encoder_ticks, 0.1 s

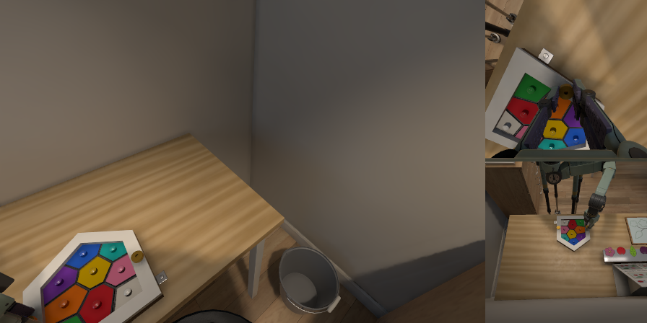R joints -116 98 81 122 78 93 -151, 464 323 51, 0 0 -100, 60 80 0, 23. Torso joints 573. Base. Camera 234 -31 531, 70 -27 -66, -36 -93 0
730,3169,2969,3440,2936,3105,334,23,573,0,0,2048

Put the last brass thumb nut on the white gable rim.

734,3142,2957,3440,2951,3129,680,13,574,0,0,2048
